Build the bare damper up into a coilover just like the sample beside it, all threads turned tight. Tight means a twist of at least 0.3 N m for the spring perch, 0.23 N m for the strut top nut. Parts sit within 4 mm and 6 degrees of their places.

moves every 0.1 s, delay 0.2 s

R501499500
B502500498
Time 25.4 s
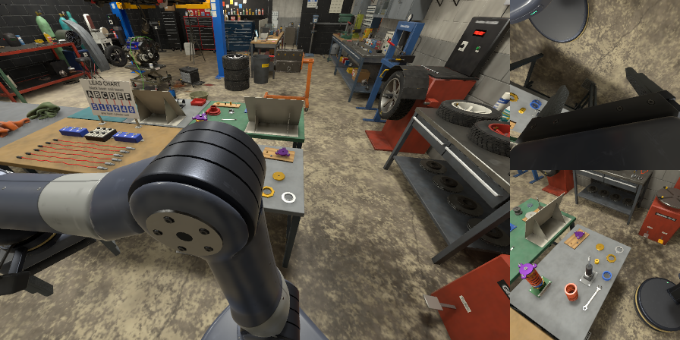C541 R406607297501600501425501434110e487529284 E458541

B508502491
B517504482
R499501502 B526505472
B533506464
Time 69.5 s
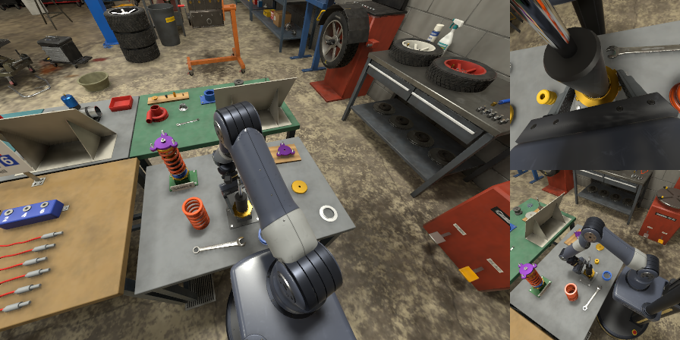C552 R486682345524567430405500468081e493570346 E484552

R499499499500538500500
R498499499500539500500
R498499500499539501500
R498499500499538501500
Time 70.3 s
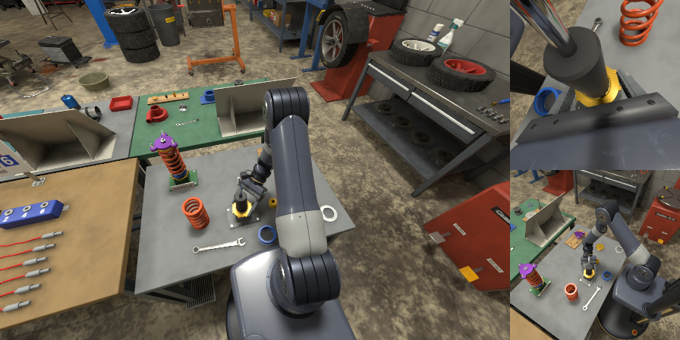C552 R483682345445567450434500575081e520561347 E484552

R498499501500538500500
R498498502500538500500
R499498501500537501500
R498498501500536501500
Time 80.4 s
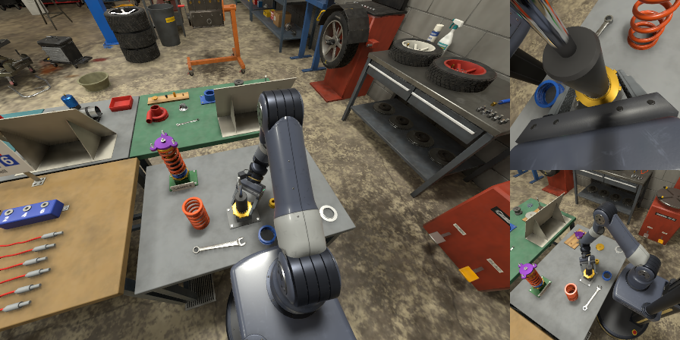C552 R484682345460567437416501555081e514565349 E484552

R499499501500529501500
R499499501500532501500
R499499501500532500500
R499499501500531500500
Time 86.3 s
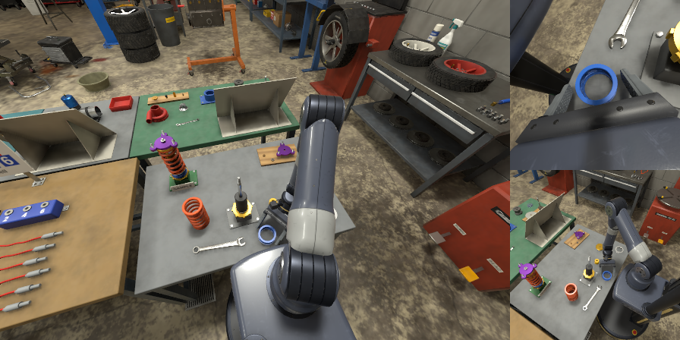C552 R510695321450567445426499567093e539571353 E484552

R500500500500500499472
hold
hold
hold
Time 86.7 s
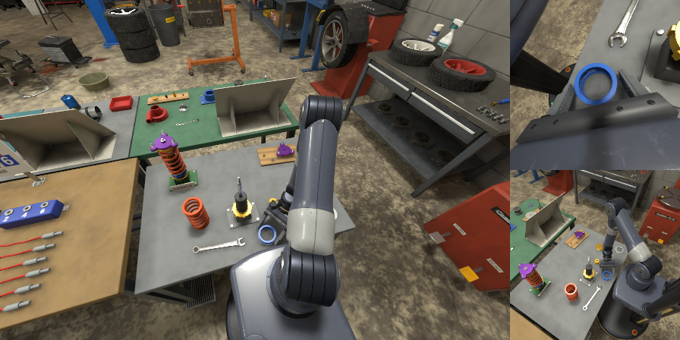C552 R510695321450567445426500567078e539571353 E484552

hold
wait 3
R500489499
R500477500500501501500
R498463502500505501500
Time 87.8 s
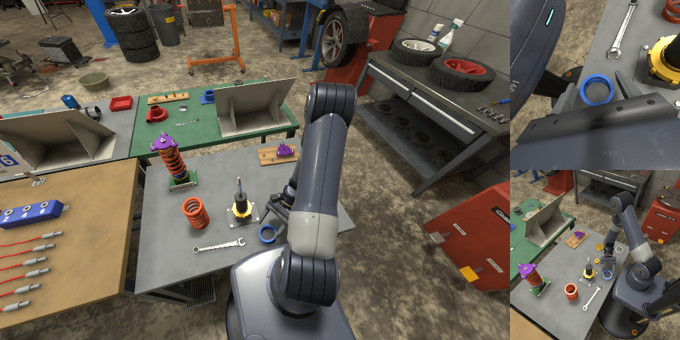C552 R509678322446567450432500573072e538551338 E484552

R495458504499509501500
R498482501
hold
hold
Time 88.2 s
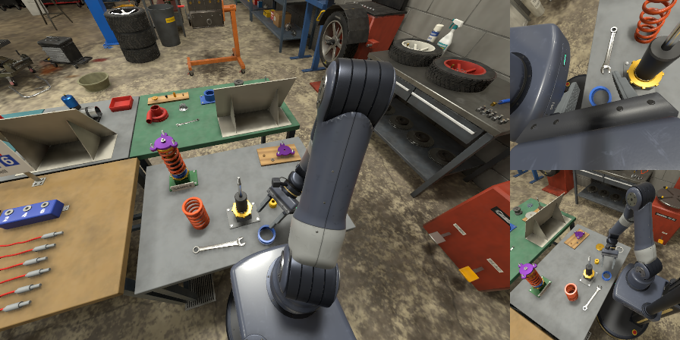C552 R506658324439567458444500583065e537538323 E484552

R501510499500499500528
R503521498
R504533498500499500500
R504540497500498500500
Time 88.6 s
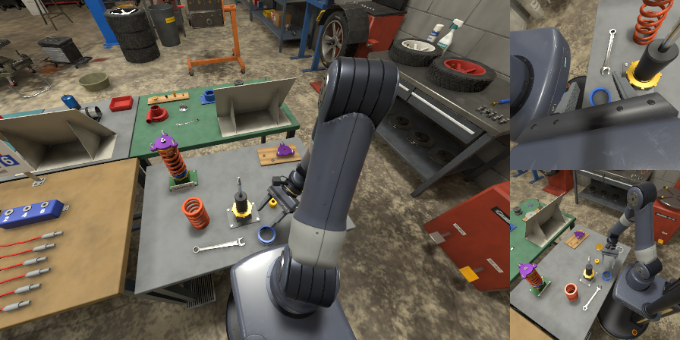C552 R507661324439567458443500582071e538542327 E484552

R505544496500497499500
R505544496
R504541497501498500500
R503537497
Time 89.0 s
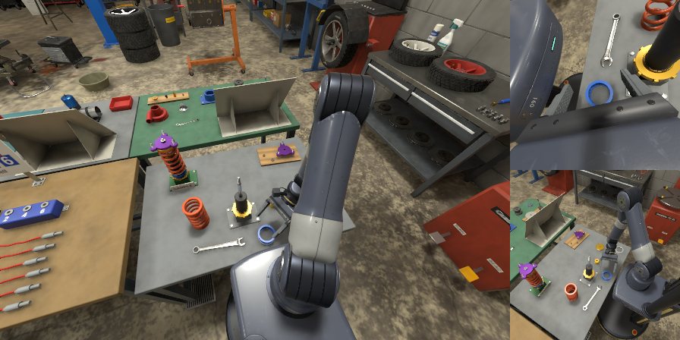C552 R508679322440566455440500580093e542558343 E484552

R502529498
R501518499500500499500
R501509500
hold
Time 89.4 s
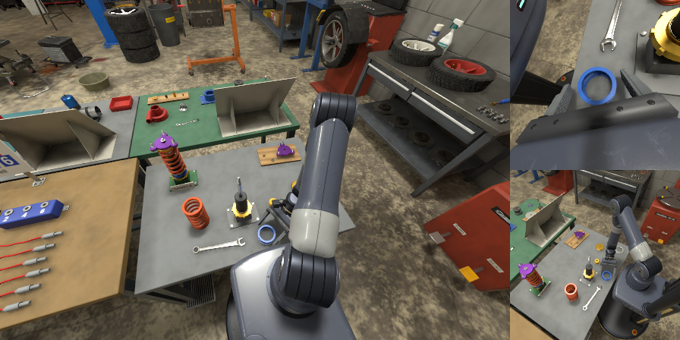C552 R509693321440566455439500579093e545570351 E484552

hold
R500499500500500500472
hold
R500500499
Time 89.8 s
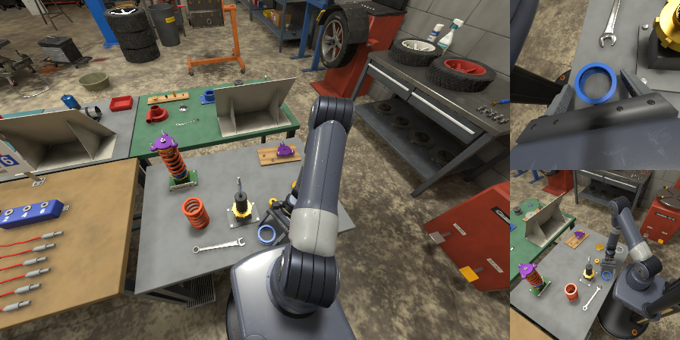C552 R509695322441567455439500579092e545571352 E484552

hold
hold
hold
hold
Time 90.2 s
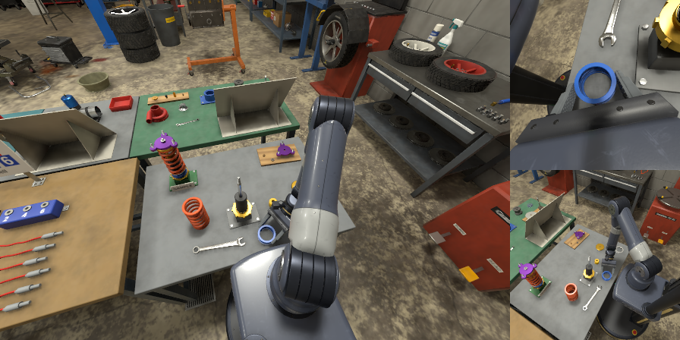C552 R509695322441567455439500579073e545571351 E484552

hold
R500489500
R499477500
R498463500500501500500
R497453501500503500500
R496448501500504501500
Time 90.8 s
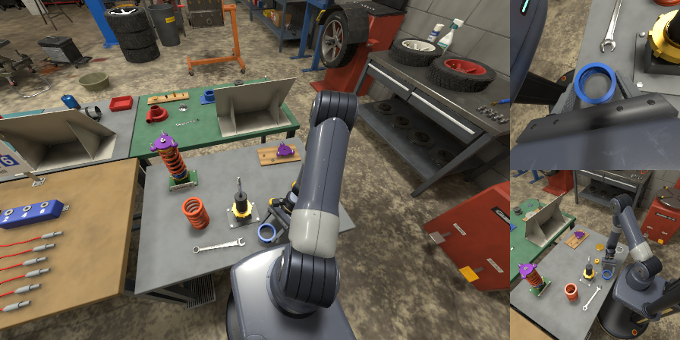C552 R509686322441567455440500580073e543561346 E484552

R495445501500504501500
R494445502500505501500
R494445502500505501500
R494444502500505501500
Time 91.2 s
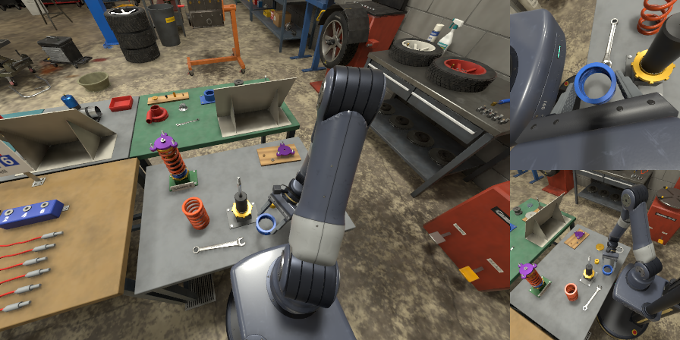C552 R507663323438567460445500584073e538541326 E484552

R494445503499505501500
R493445504499506501500
R492445506500508501500
R488447509500513501500
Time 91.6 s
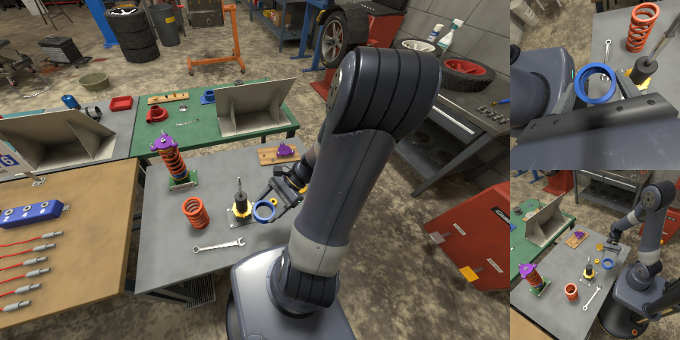C552 R504638324435567465452500588073e532528300 E484552

R483451514499518501500
R475466523499526501500
R469483532500531501500
R468496536500532501500
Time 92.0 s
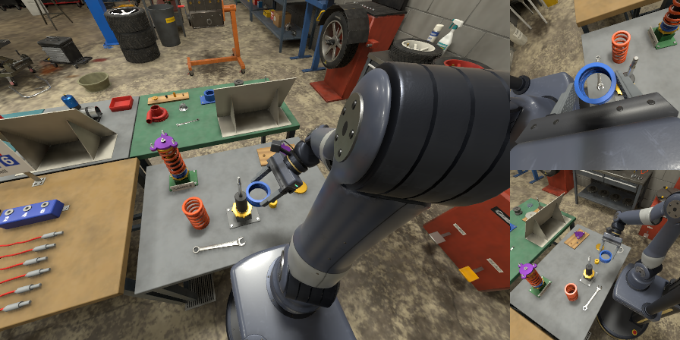C552 R497619331428567484478500598073e527524278 E484552

R471503535500530501500
R479505526500522501500
R487504517501514500500
R494502509501507500500
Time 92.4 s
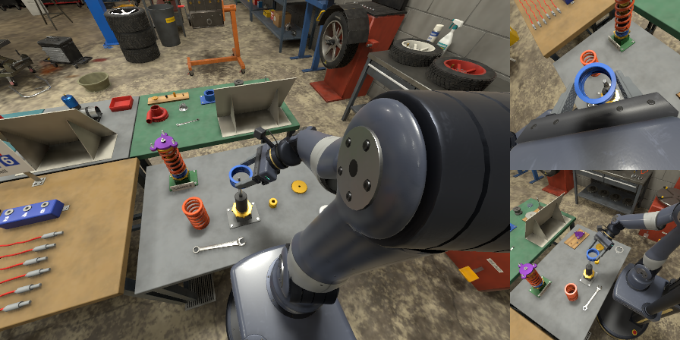C552 R484619345427567514519501598073e526524273 E484552

hold
R501500501
hold
hold
hold
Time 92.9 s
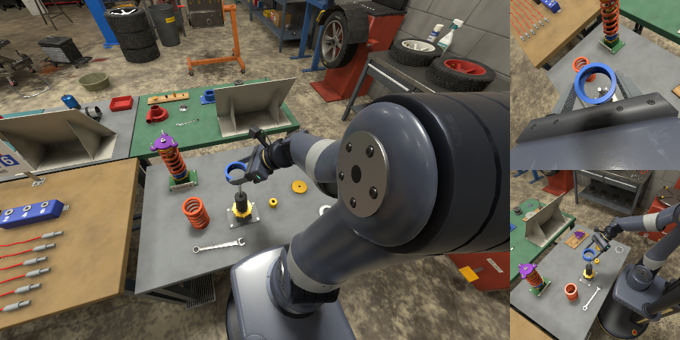C552 R483620347428567519525500597073e526524273 E484552

hold
R501500501
hold
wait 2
R503509499
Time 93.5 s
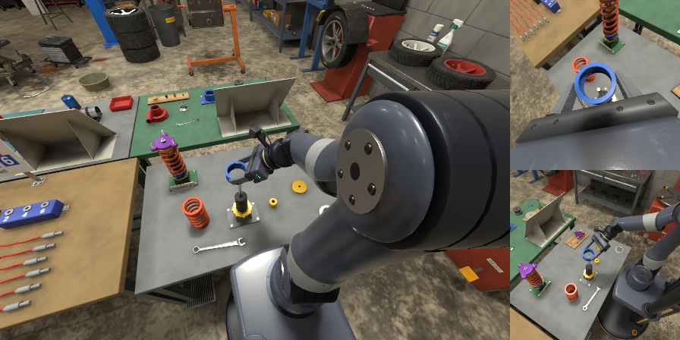C552 R483620347428567519525500597073e526524273 E484552

R504521499
R503535500
R502546500
R501552500
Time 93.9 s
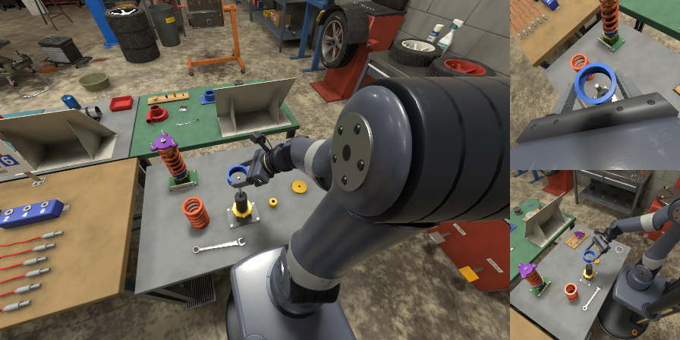C552 R484629347428566519525500597073e526524282 E484552

R501553499
R501546499500501499500
R500542499
R500543499
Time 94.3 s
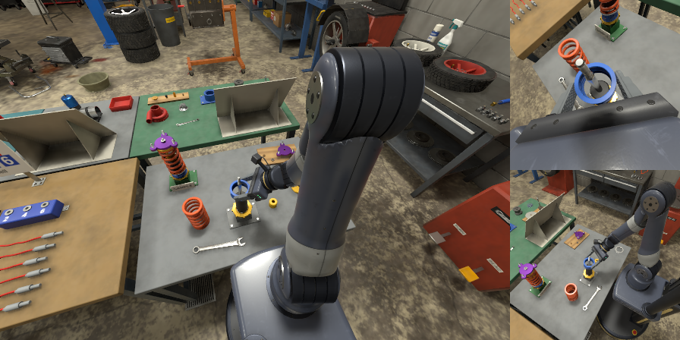C552 R484651347428567519526500597073e526531309 E484552

R500548500
R501543500
R501533499
R501522499
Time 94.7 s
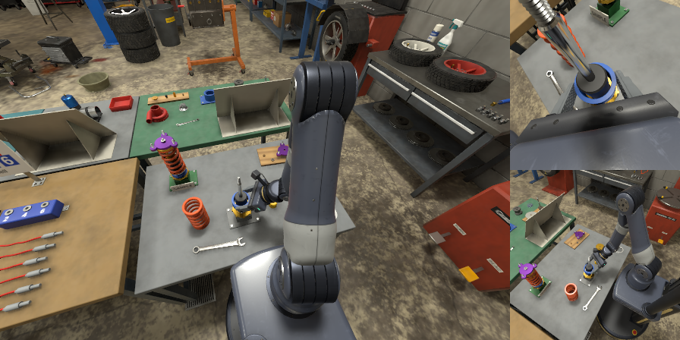C552 R483670347428567519526500597073e526546334 E484552

R500512499
R500505499
hold
hold
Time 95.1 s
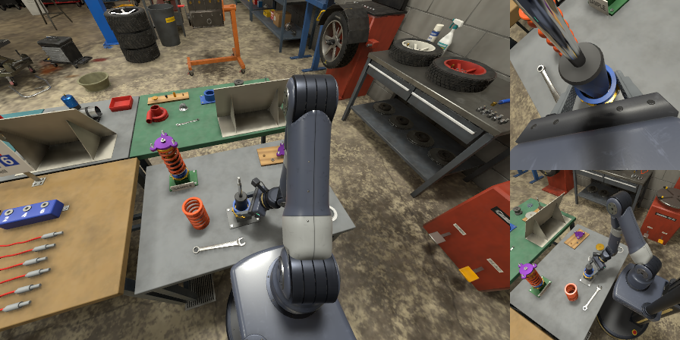C552 R483677346428567519526500597073e526553341 E484552

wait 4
R500500499500500500520
hold
R500499500
hold
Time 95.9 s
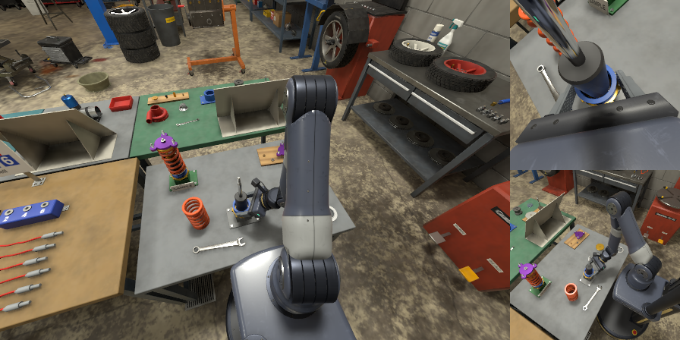C552 R483677346428567519526500597087e526553341 E484552

R504498499
R511495497
R521492495
R532489492
